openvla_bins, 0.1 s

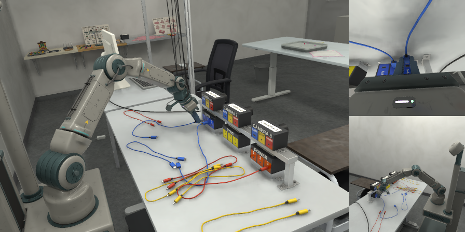R 114 18 1345, 48 73 49, -37 -34 87, 15. Base. Camera 609, -9 -91 -40

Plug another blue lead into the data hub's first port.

128 128 128 128 128 128 1 128 128 128
